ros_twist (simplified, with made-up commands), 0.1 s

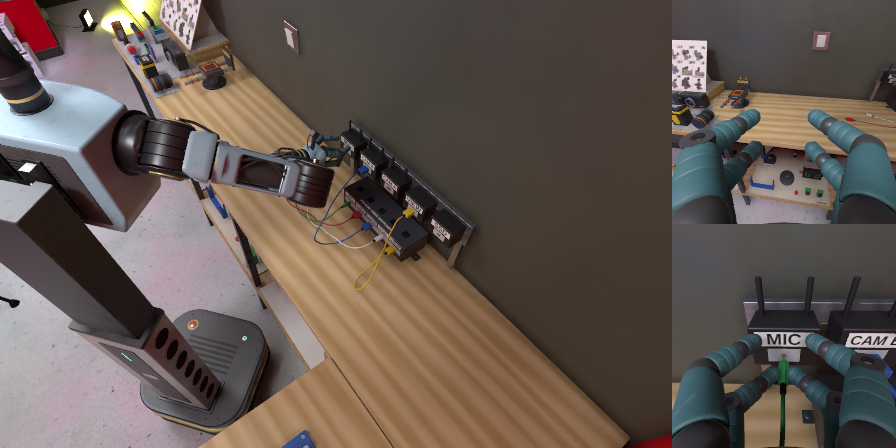R 534 -438 1036, 76 -61 -22, -63 -78 0, 40, tips 19 -28 131, 19 28 131, -19 10 129, -19 -11 130. L 397 363 1168, 83 -52 -21, -53 -85 0, 44, tips 19 30 131, 19 -30 131, -19 -30 131, -19 30 131. Base. Camera -380 -666 1852, 60 16 -79, 25 -97 0

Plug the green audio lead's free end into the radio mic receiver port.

right_twist: {linear: {x: 0.016, y: -0.014, z: 0.003}, angular: {x: 0.00, y: 0.00, z: 0.00}}
right_gripper: {position: 0.041}
right_thumb: {thumb_x: 0.000, thumb_y: 0.000, thumb_z: 0.000}
right_index: {index_x: 0.000, index_y: 0.000, index_z: 0.000}
right_middle: {middle_x: 0.000, middle_y: 0.000, middle_z: 0.000}
right_ring: {ring_x: 0.000, ring_y: 0.000, ring_z: 0.000}
left_twist: {linear: {x: -0.002, y: 0.003, z: 0.000}, angular: {x: 0.00, y: 0.00, z: 0.00}}
left_gripper: {position: 0.044}
left_thumb: {thumb_x: 0.000, thumb_y: 0.000, thumb_z: 0.000}
left_index: {index_x: 0.000, index_y: 0.000, index_z: 0.000}
left_middle: {middle_x: 0.000, middle_y: 0.000, middle_z: 0.000}
left_ring: {ring_x: 0.000, ring_y: 0.000, ring_z: 0.000}
cmd_vel: {linear: {x: 0.000, y: 0.000}, angular: {z: 0.00}}
